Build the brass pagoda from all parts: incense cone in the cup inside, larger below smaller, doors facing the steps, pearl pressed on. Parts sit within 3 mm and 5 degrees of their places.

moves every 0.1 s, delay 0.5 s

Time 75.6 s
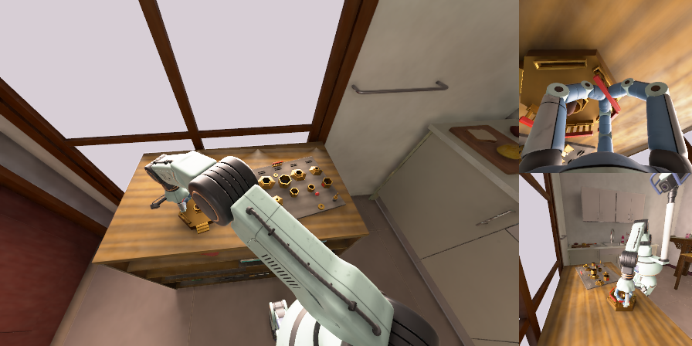C550 R416668345494600506464492593003t500492630i512506631m494502631e482569293 E494550

R500506499499500500500
R500507499
R499508499
R499509499
R499509499
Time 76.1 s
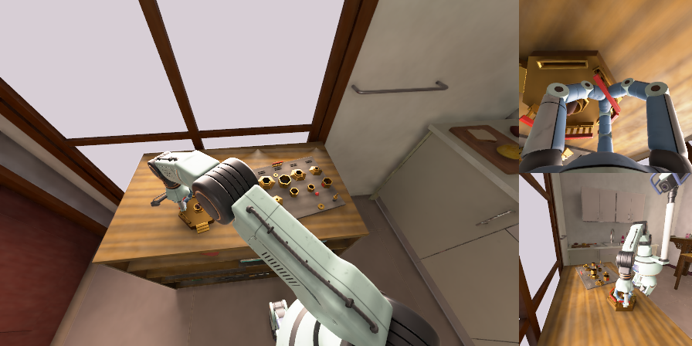C550 R416668345493600501465497593003t500492630i512506631m494502631e482571295 E494550

R500509499
R500509499
R500509499
R499508499
hold
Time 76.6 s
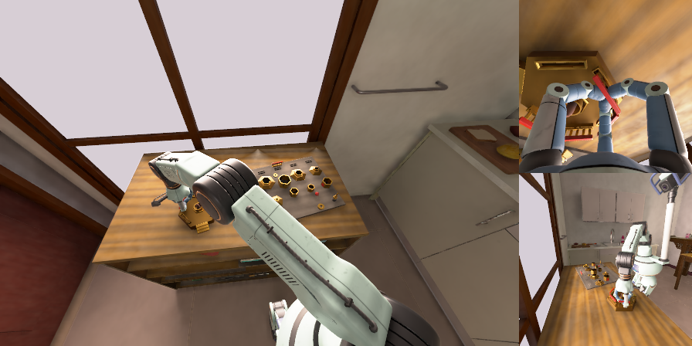C550 R416669345492600501465497594002t500492629i512505630m494503630e482572295 E494550

Ri489495494
hold
hold
R500503499499501498500
R500501500499502496500
R500499500
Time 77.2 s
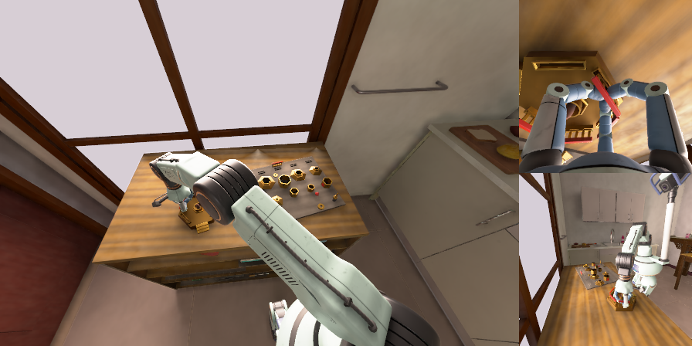C550 R416670345492600500465497594002t500492629i511505629m494503630e482573295 E494550

R500497500
R500495500
R499493500499500500500
R499493499497500501500
R500494499495500501500
R500497499494500501500
R500500500493500501500
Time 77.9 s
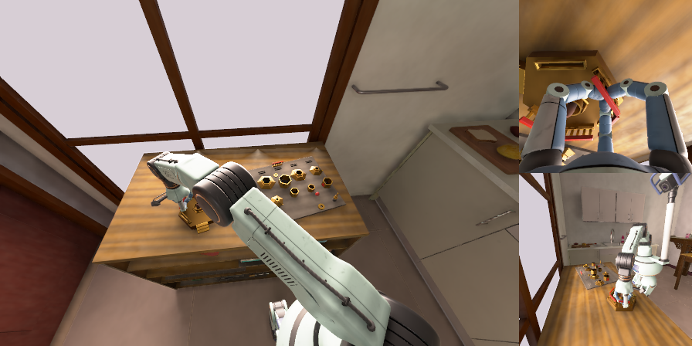C550 R416670345496600500466499594001t500492630i511505630m495503631e482575295 E494550

R501501500494500501500
R501501500495500501500
R500501499
R500502500
R500501500
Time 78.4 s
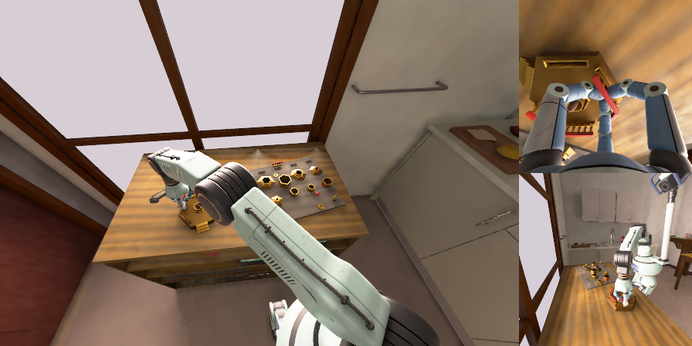C550 R416667345495600493466504594001t500492630i511505631m495502631e482576296 E494550

R500501500
hold
hold
hold
R500501500
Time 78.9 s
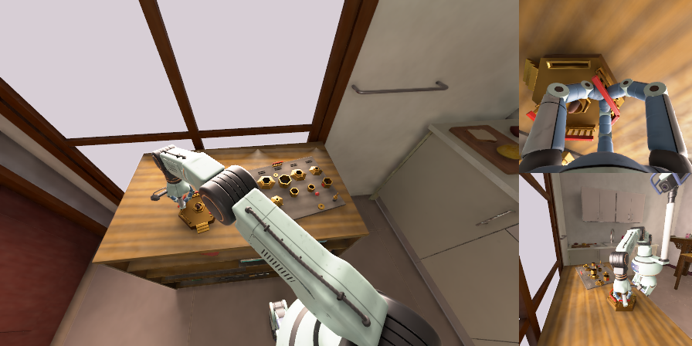C550 R416668345494599486466511593001t500492630i511505631m495502631e482581298 E494550

R500503500
R500504500
R500504500
R500504500
R500504500
R500505500
R500506500
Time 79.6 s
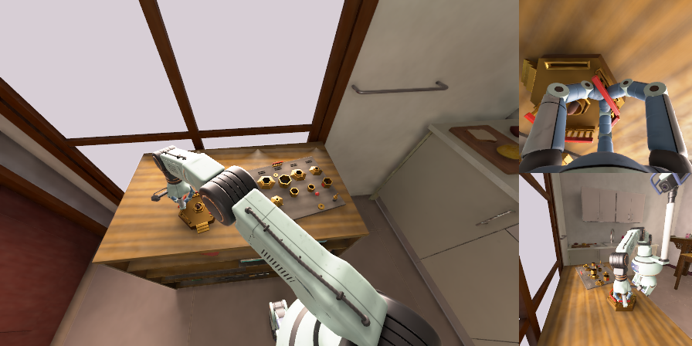C550 R416669345494599486466511593001t500492630i511505631m495502631e482582298 E494550

R500507500
R500508500
R500508499
R500508499
R500509499
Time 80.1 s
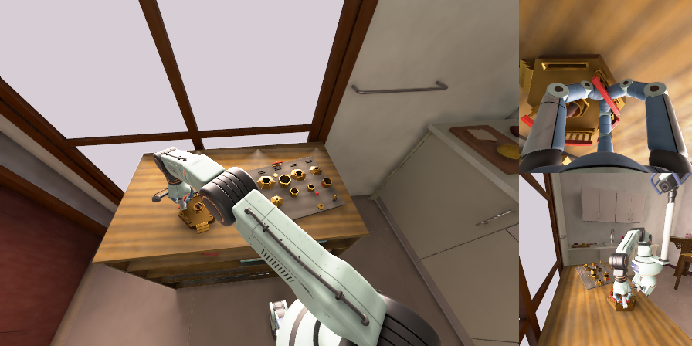C550 R416670345493599487466510594001t500492630i510505630m495502631e482582299 E494550

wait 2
R500506500t500508495i487494492m513494490
R501504501t500514490i481490484m519490481
R501503502501500499500t500515489i479489482m520489480
R501502504502500499500
R501502504503500499500m520489479
R501503505505500499500
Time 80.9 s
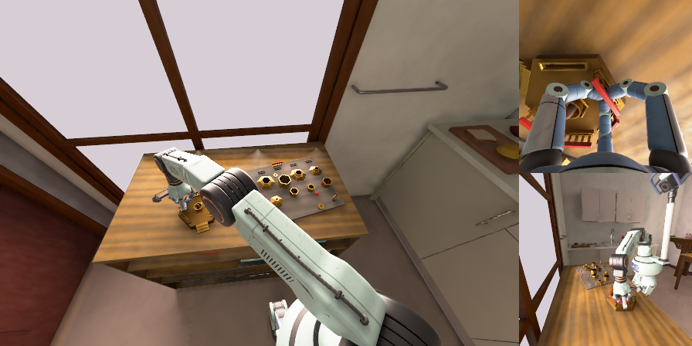C550 R416671345493599487466510594002t500491630i510505629m495502630e482583299 E494550

R501503504505500499500
R501504503505500499500
R500505501505500499500
R500505500505500499500
R500506498504500499500
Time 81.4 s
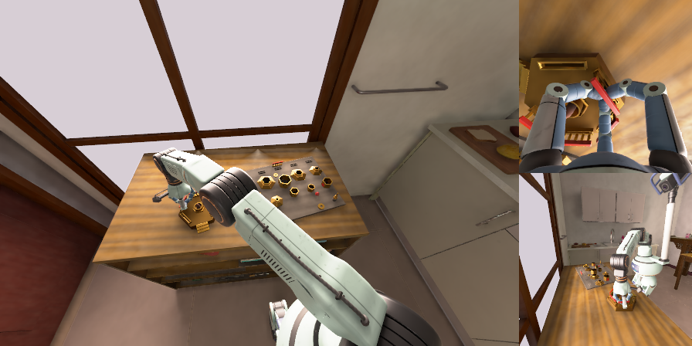C550 R416671346494599489466508594001t500491630i510504630m495502631e482582299 E494550

R500507497
R500508497
R500508497
R500509497
hold
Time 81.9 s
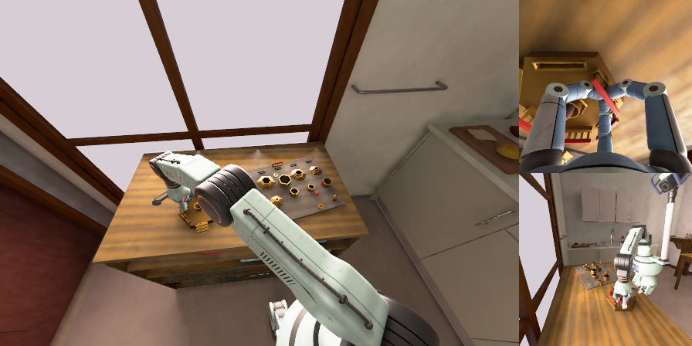C550 R416671346495600500466499594001t500491630i510505630m495502631e481576296 E494550

hold
hold
R500510498
R500512499
R500513499
R500514499
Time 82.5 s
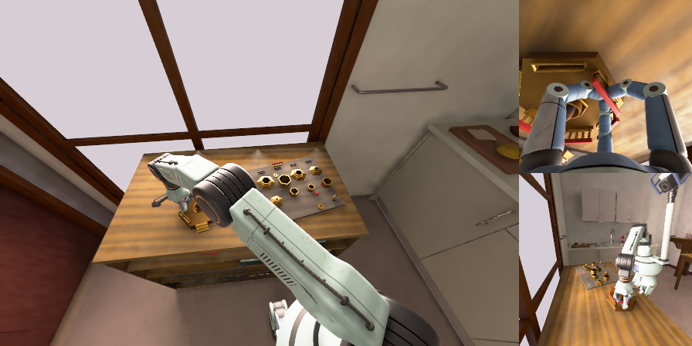C550 R416671346495600501466498594001t500491630i510505630m495502631e481576295 E494550

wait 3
R500508499t500508495i488494492m512494491
R500502499t500500501i499500500m501500500
R500501499t500498500i501501500m498501500
Rt500495500i503502500m496502500
Rt500490501i508504501m490507500
R500500500t500490502i509506502m488508501
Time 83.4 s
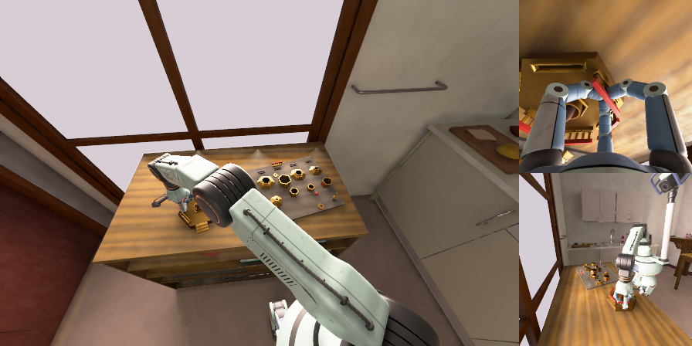C550 R415671346495600501466498594001t500491630i510505630m495502631e481576296 E494550

R500496500i506504502m490507502
R500493500i501501501m495503501
R500491499i499500501m499501501
R501490500t500500501
R503488502
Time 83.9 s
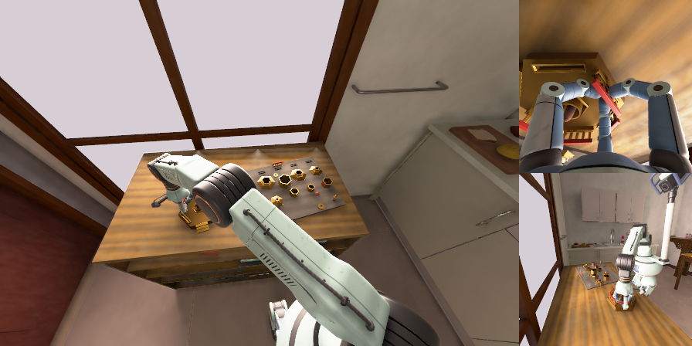C550 R416671345496600500466498594014t500485631i515507630m489505631e481576295 E494550

R507487504
R518488510
R529490518500501499500
R539493524
R543495526500501499500
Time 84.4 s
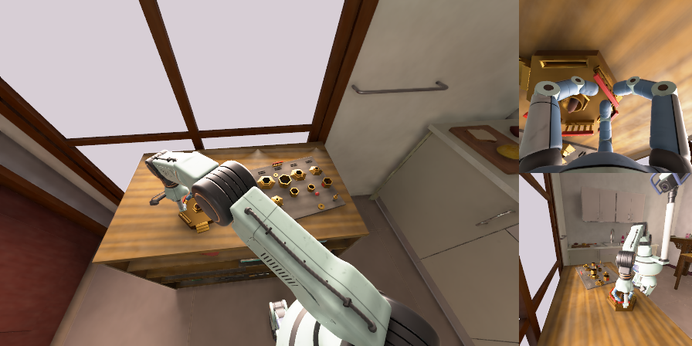C550 R417666346496600501466498594025t500480633i518510632m482510632e482572295 E494550

R546496527
R546498528500501500500
R546499528500502499500
R545500527
R545501527500501499500
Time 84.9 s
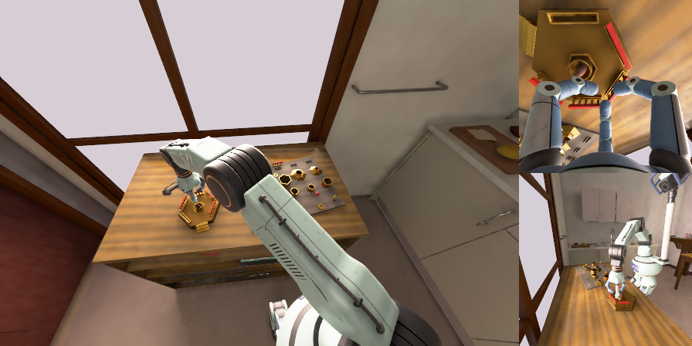C550 R433661355497600501467498594025t500480633i518510632m482510632e491563299 E494550

R546501528
R546502528500501499500
R546502527500502499500
R546503527
R545503528500501499500
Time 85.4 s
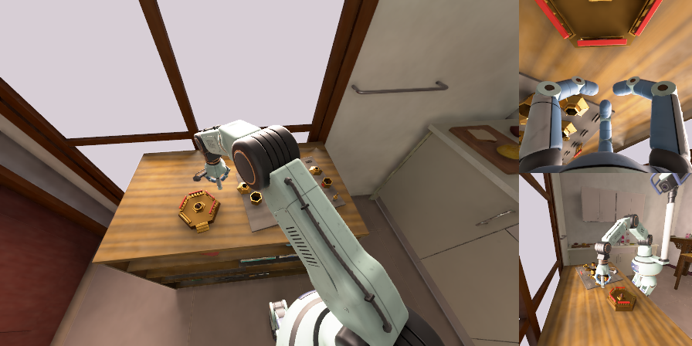C550 R458661370498600501469499595025t500480633i518510632m482510632e504559307 E494550

R545503528500501499500
R545502528
R546503527500501499500
R545503527
R545503527500501499500
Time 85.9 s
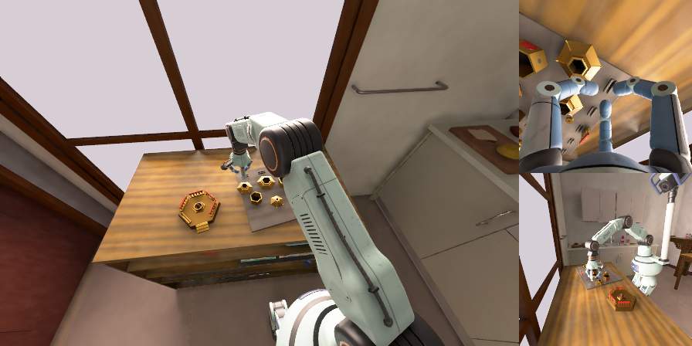C550 R483662385499600500471499596025t500480633i518510632m482510632e516560315 E494550

R544502527
R541502525500502499500
R533502520
R522503513
R511502507501500500500
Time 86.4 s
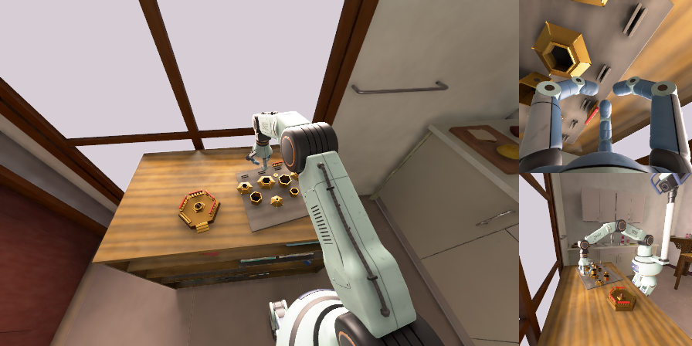C550 R508663400499600500473500596025t500480633i518510632m482510632e528568322 E494550

R504502503
R500503500
R499503500
R500502500
hold
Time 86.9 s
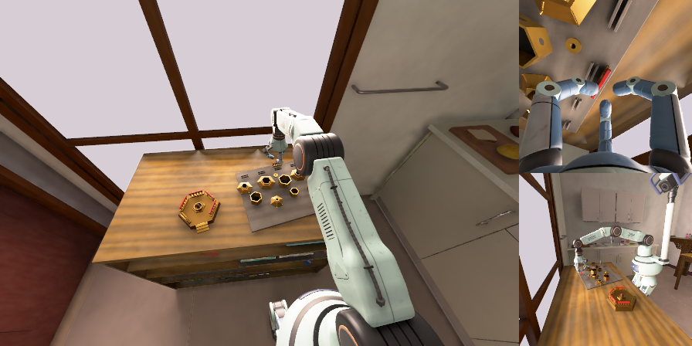C550 R523664409500600500475500597025t500480633i518510632m482510632e536578327 E494550

hold
hold
R500501499
R500503499
R501506498
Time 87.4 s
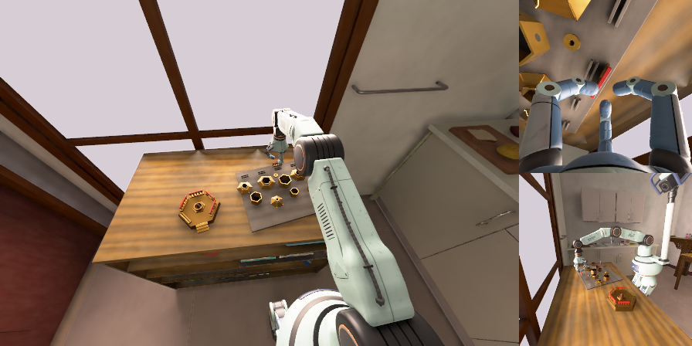C550 R524665409500600500475500597025t500480633i518510632m482510632e536578327 E494550

R502509497500499500500
R501510498
R500510499
R500509500
R500506500
R500503500
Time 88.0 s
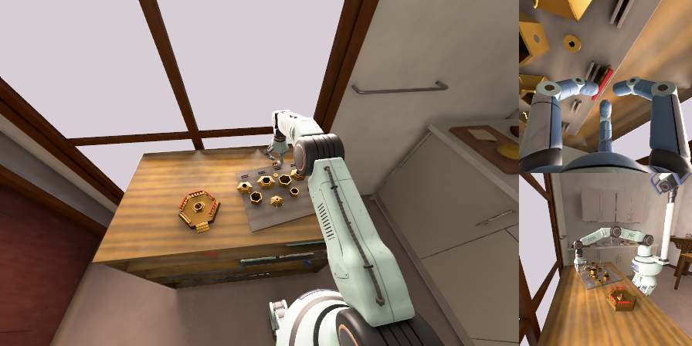C550 R524667409500600500474500597025t500480633i518510632m482510632e536578327 E494550

hold
hold
hold
Rt500505500i496498500m504498500
hold
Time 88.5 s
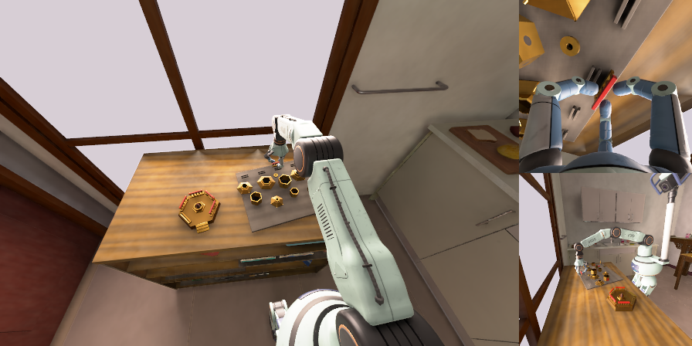C550 R524672408500600500474500596025t500480633i518510632m482510632e536580327 E494550

Rt500505500i496498500m504498500
Rt500504500i496497500m504498500
Rt500504500i496497500m504498500
Rt500504500i496497500m504498500
Rt500499500i499500500m504497500
Ri501500500m504497500
Rm505497499
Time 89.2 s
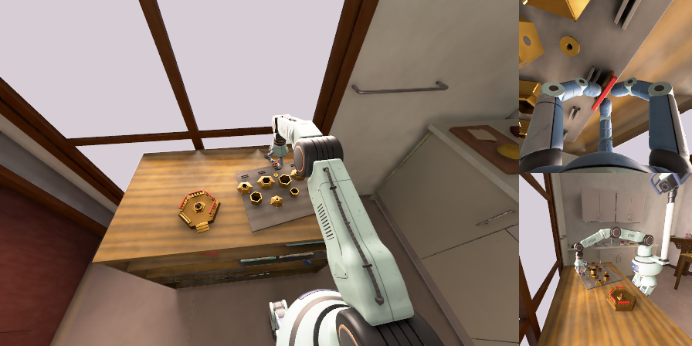C550 R524672408500600500474500596016t500485633i514508632m486508632e536580327 E494550

Rt500500499m505497499
Rt500501499i499500499m501499499
Rt500505497i494497496m504497496
Rt500509494i489494492m508494492
Rt500511493i487492490m512492489
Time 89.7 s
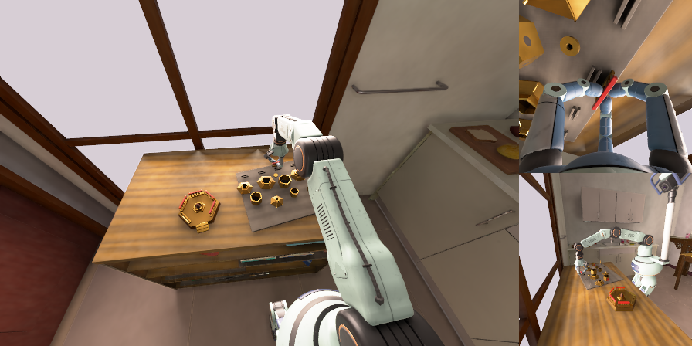C550 R524671408500600500474500596011t500486633i511507633m490506633e536580327 E494550

Ri491494493m511492491
Rt500510494i492494495
R500497500
R500493500i492494494m509492492
R496489497500498500500i491494493m510492491
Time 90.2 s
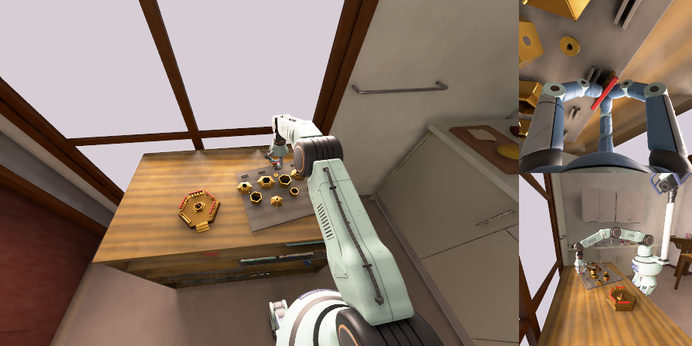C550 R524672408500600500474500596004t500487632i508505630m494505631e536580327 E494550

R490489492500494500500
R482489485500489500500
R474490479500484499500
R468491475500480499500
R464492472500478500500
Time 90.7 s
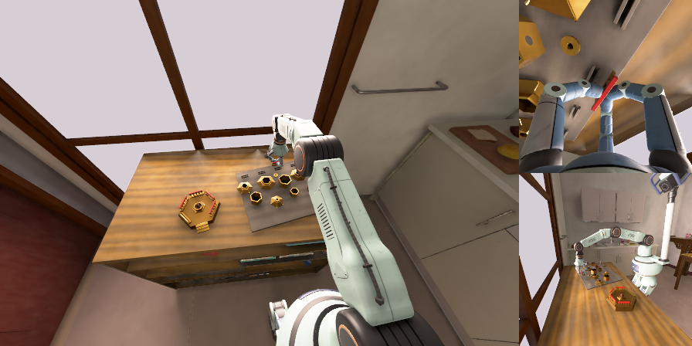C550 R524670408500600500473500596003t500488632i507505630m495505631e536578327 E494550

R464492471499479500500
R464492471499479500500
R464493472500478500500
R465494472500478500500
R465494472500479499500
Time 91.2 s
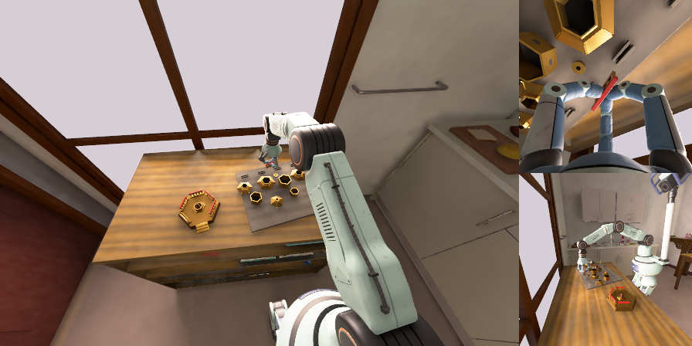C550 R511664398501600501448500585003t500488632i507505630m495505631e528564320 E494550

R464494472499479499500
R464494472499478500500
R464495472500478500500
R464495472500478500500
R464496471499479500500
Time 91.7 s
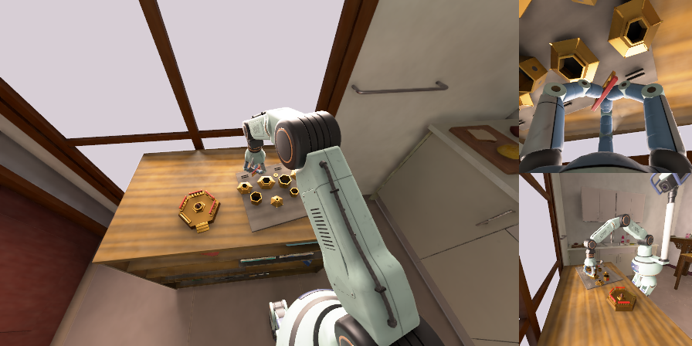C550 R493661384501600501421500561003t500488632i507505630m495505631e521555314 E494550

R465496472499479500500
R465496472500478499500
R464496472500478499500
R463497471499479500500
R464499472499479500500
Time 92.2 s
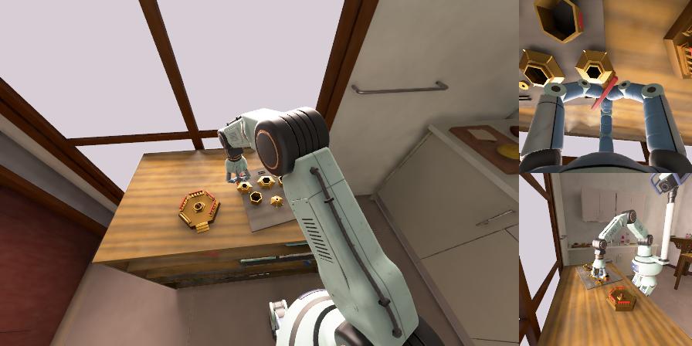C550 R472658367502600502402501520003t500488632i507505630m495505631e509549304 E494550

R465500471500478500500
R465500472500478500500
R465501472499479500500
R464503472499479499500
R464506472500479499500
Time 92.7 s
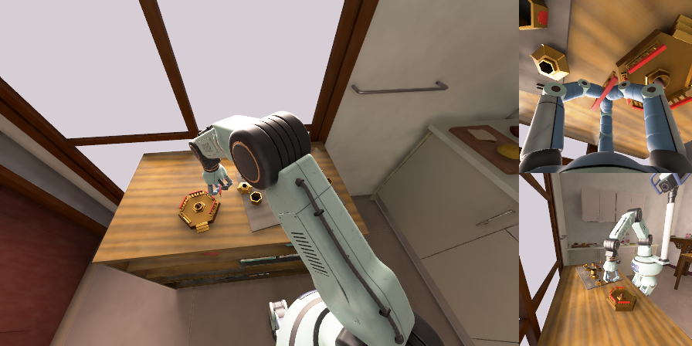C550 R452656352502600502402502480003t500488632i507505630m495505631e500548296 E494550

R467508474500480500500
R471512476500482500500
R478513483500487500500
R487513490499492500500
R494510496499496501500
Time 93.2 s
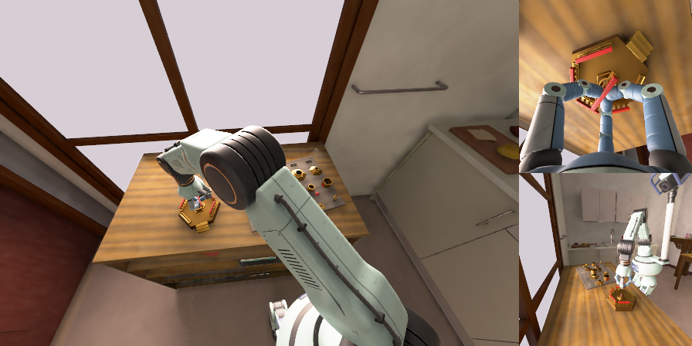C550 R433657337503600502418504443003t500488632i507505630m495504631e489552289 E494550

R498507498
R500503499
R501502500
hold
hold
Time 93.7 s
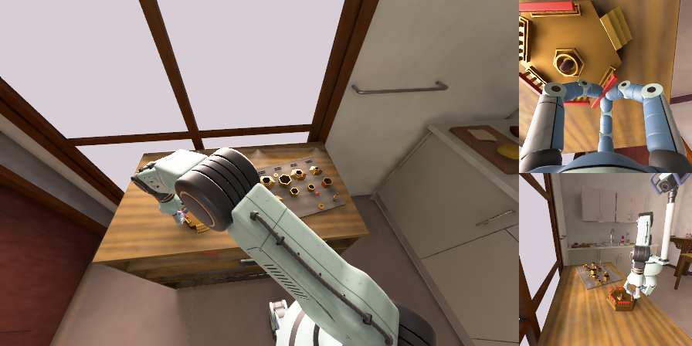C550 R421664328503600502435504424003t500488632i507505630m495504631e482558286 E494550

hold
R499500501501500500500
R499501501501500501500
R498503502
R498504503501500502500
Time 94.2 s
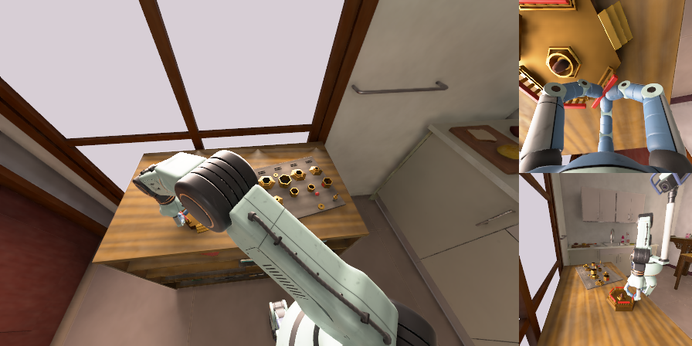C550 R421665327502600502435503424003t500488632i507505630m495504631e482558286 E494550

R499505502
R500505501
R500504501
R500505500
R500506500
R500507500
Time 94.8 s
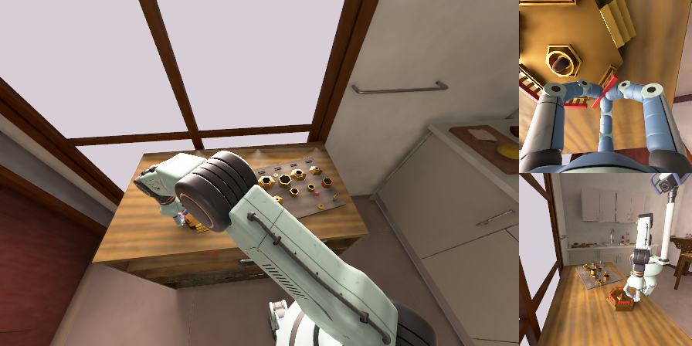C550 R420667328500600504435503424003t500488632i507505630m495504631e482559286 E494550

R500506500
R500505500
R500505500
R500506500
hold
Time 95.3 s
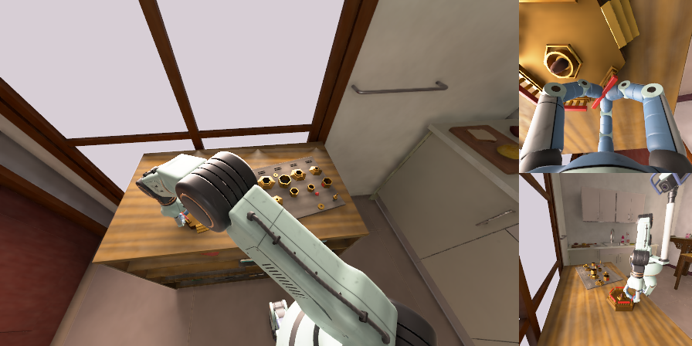C550 R420668329500600504435503424002t500488632i507505630m495504630e482560287 E494550

hold
R500505501
R501504501
hold
R501504501
hold
R501504501
hold
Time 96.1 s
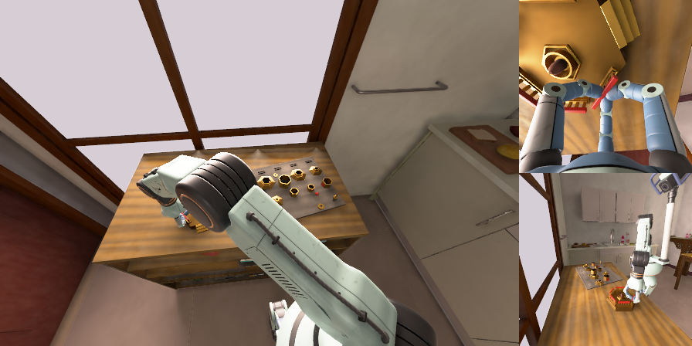C550 R420669329500600504435503424002t500488632i507505630m495504630e481560287 E494550

hold
R501502501t500505497i495497496m505496496
R501501501t500500499i499500500m501500500
R500500501t500498500i502501500m498501500
R500500501t500496500i504502500m496502500
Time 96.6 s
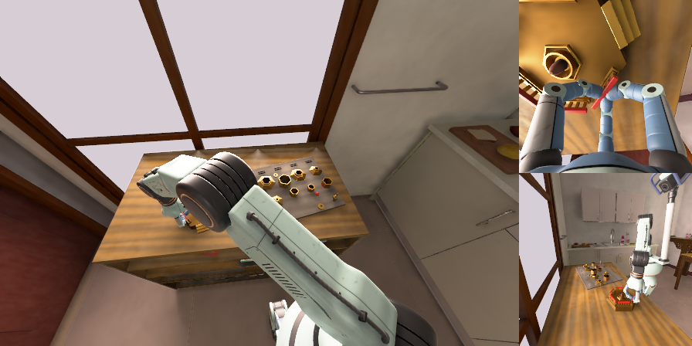C550 R420669329500600504435503424002t500488632i507505630m495504630e482560287 E494550

R500497501t500490501i510505501m488506501
R500494501t500479503i521511505m475512504
R501489500t500480508i525513512m471515511
R503487500t500483509i519510511m480510510
R509485504500501500500
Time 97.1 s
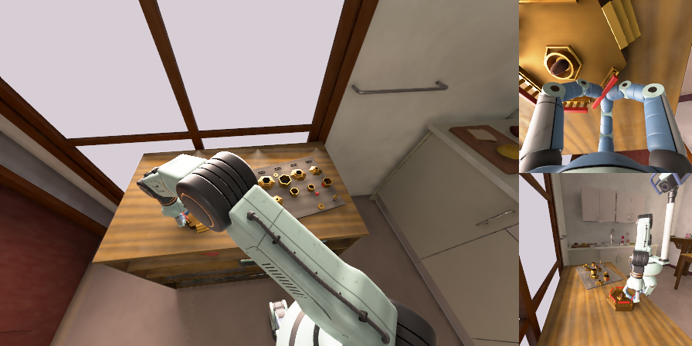C550 R420668329500600504435503424005t500486632i508506630m495506631e482560287 E494550

R518484509499503500500
R532486514499505500500t500497502
R542489519500507500500t500499500
R547492522500508500500t500500499
R549494522499508500500t500501499
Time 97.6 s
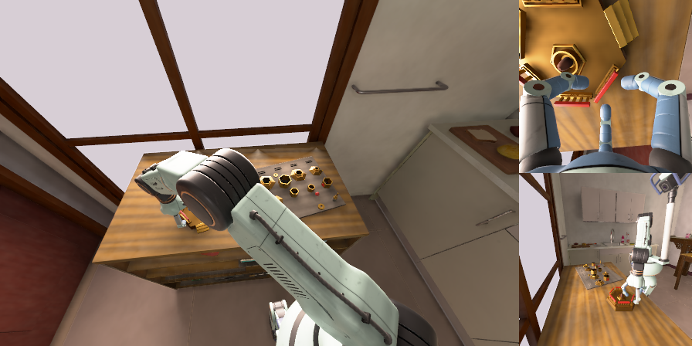C550 R421663329500600504435503424062t500462641i533519641m466520641e484556286 E494550

R550497522499507500500
R549499522500507500500
R549500522500508499500
R549500522499508499500
R549501522499508500500
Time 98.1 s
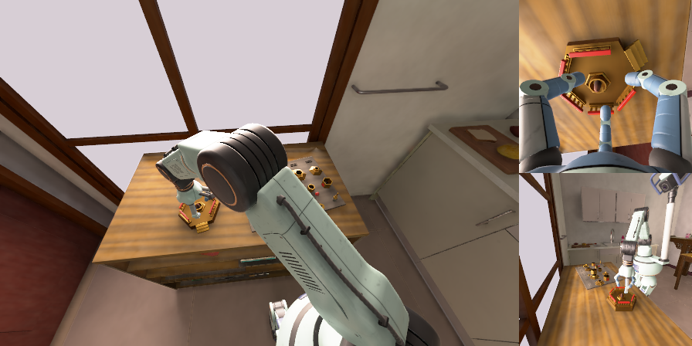C550 R438658337499600504428502431065t500459643i535520642m465520642e494547290 E494550

R549502522500508500500
R549503522500508499500
R549503522500508499500
R549503523500508500500
R550503523499508500500
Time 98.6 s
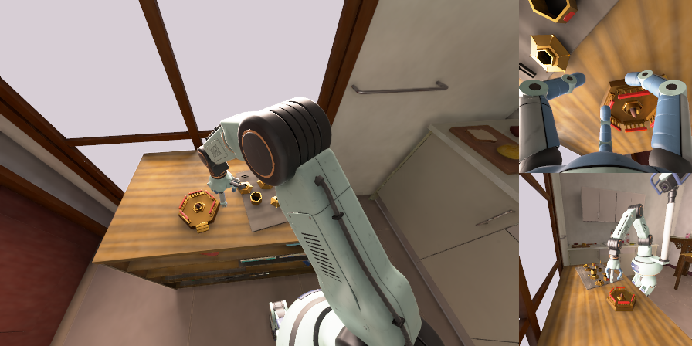C550 R468657350499600502418501443065t500460642i535520642m465520642e511539297 E494550

R549504522499508499500
R549504522500508499500
R548503522500507499500
R548503522500508500500
R545503520500507500500
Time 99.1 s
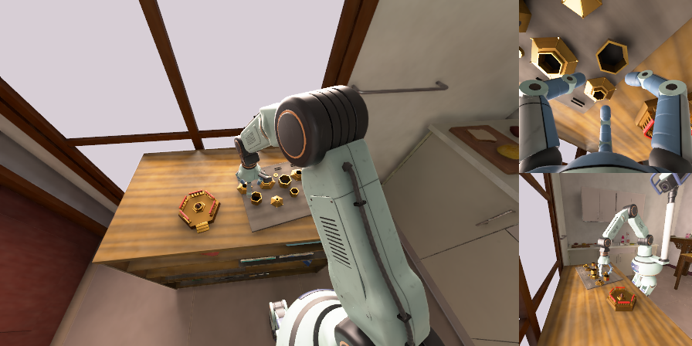C550 R495658362499600502410500456065t500460642i535520642m465520642e524539303 E494550

R537503517500506499500
R524503511500504499500
R512502505
R504502501
R501503500
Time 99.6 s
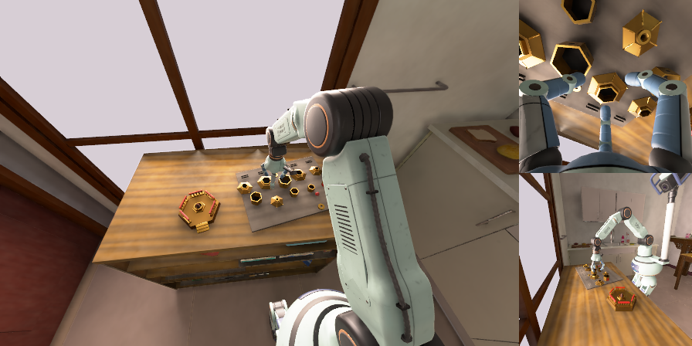C550 R522660374499600500405500470065t500460642i535520642m465520642e537542309 E494550

R500503500
hold
R499501500
hold
hold
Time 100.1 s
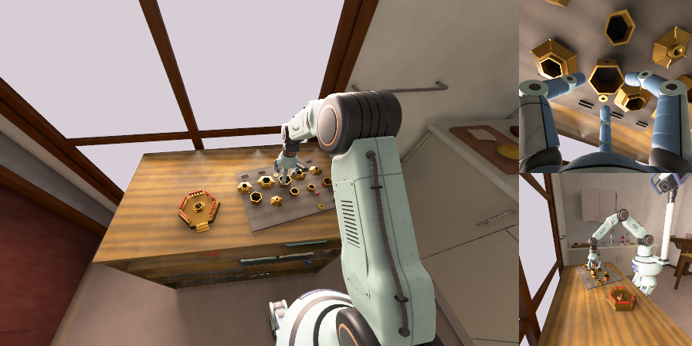C550 R531661378500600500403500474065t500460642i535520642m465520642e540544311 E494550

hold
R501501500
R501502499
R501505498500501500500
R501508497
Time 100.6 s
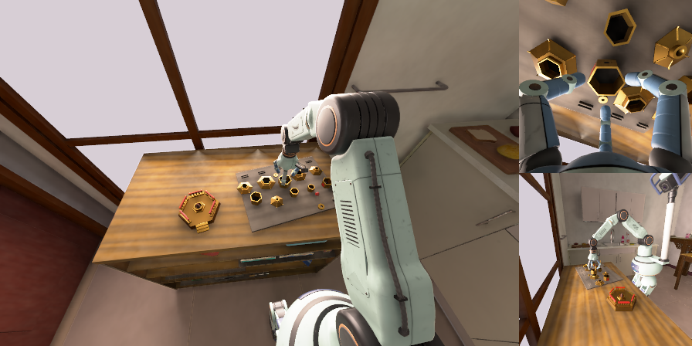C550 R531662378500600500403500474065t500460642i535520642m465520642e539544312 E494550

R501510498
R500510499
R500510500
R500509500
R500507500
R500505500
